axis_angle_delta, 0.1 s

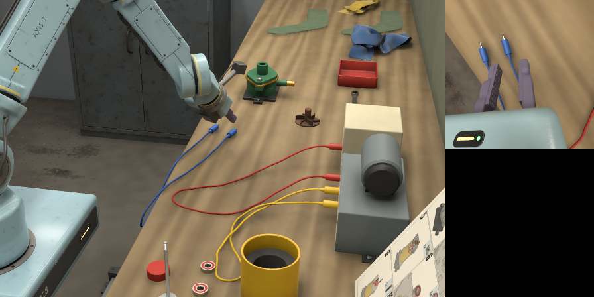R 401 492 936, 30 61 -73, 90 -43 0, 26. Base. Camera 646 -799 1551, -18 87 -47, 98 20 0

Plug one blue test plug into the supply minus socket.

position: -0.7 0.9 -1.8; rotation: 0.27 -0.10 0.96 6.3
base: 0.0 0.0 0.0
